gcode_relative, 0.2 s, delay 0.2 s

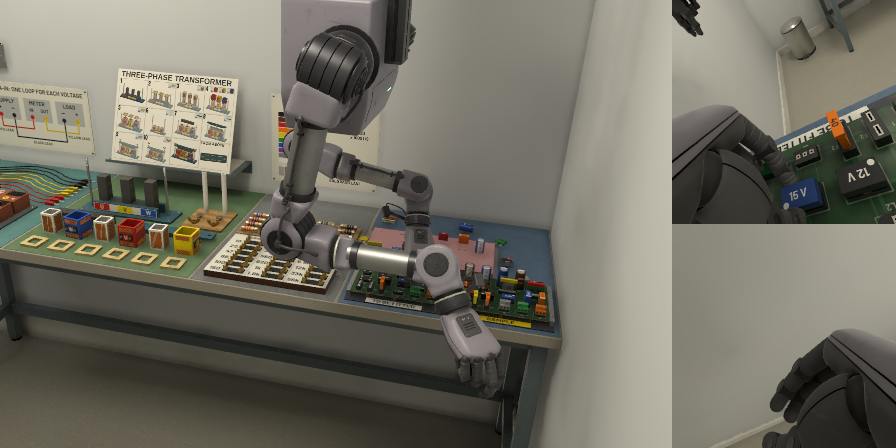R 366 -330 111, 13 -5 -99, 67 -73 13, 17, tips 15 31 124, 22 63 125, 5 62 125, -11 40 66, -27 38 59. L 149 153 19, -3 -1 -100, -30 95 -1, 6, tips 15 -31 124, 22 -60 125, 5 -45 63, -12 -43 56, -28 -40 51. Base. Camera 362 -1291 844, -25 87 -42, 96 29 3

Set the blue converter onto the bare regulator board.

T2 G91 G1 X0.0 Y0.0 Z0.0 A0.0 B0.0 C0.0 S6.9
T2 M100 (thumb) -1.1 7.0 1.5
T2 M100 (index) 0.5 -6.4 1.3
